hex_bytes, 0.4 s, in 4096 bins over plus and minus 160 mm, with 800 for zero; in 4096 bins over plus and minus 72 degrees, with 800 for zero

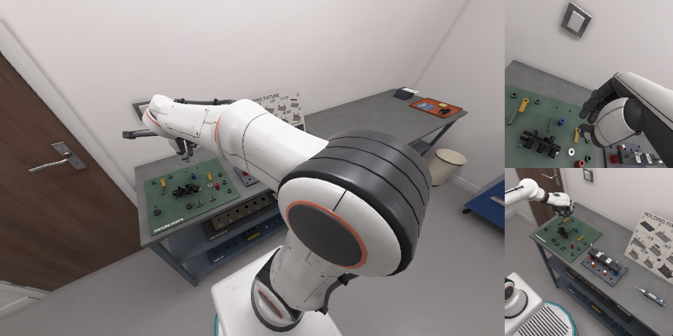R -265 441 521, -5 100 8, -19 -9 98, 8, tips 22 50 176, 33 79 178, 9 80 178, -14 57 94, -30 55 84. Base. Head -28 45. Camera 657, 0 70 71, 100 0 0

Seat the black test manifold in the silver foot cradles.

8097F48178028037FDFFF7FF80580180180E803800803802800800800800800800800800800800800
